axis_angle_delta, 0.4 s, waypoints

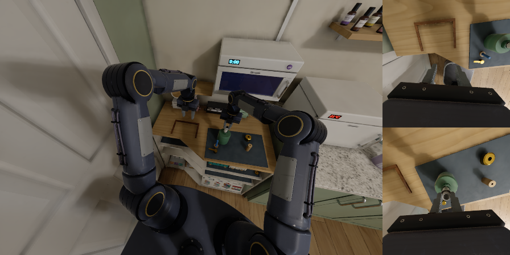R 585 5 165, -1 0 -100, 0 -100 0, 20. L 522 239 233, 0 0 -100, 0 -100 0, 46. Base. Camera 44 29 786, 57 23 -79, 37 -93 0

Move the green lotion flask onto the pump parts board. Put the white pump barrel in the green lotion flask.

right position: 0.0 0.0 -3.2; rotation: 0.28 -0.95 -0.11 0.2; gripper: 0.0
left position: 0.0 0.0 0.0; rotation: 0.55 -0.83 -0.01 0.2
base: 0.0 0.0 0.0
